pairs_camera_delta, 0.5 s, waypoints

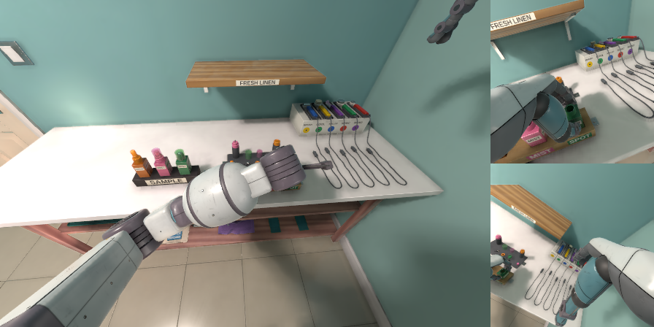R 422 -226 297, 0 70 71, -10 -71 70, 119, tips 21 -14 152, 30 130 154, 6 130 155. L 163 36 604, 31 56 77, 9 79 -61, 32, tips 22 -32 152, 34 -84 154, 10 -84 154. Base. Head -5 45. Camera 515, 0 -71 -71

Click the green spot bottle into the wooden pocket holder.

R: position x=+1 y=-1 z=+3 rotation rx=-0.1 ry=+0.0 rz=+0.0 | L: position x=+0 y=+3 z=+3 rotation rx=-0.7 ry=-0.5 rz=+0.3 grip=-12 thumb thumb_x=+0 thumb_y=+1 thumb_z=+0 index index_x=+0 index_y=+0 index_z=+0 middle middle_x=+0 middle_y=+0 middle_z=+0 | base forward=+0 left=+0 turn_left=+0.0
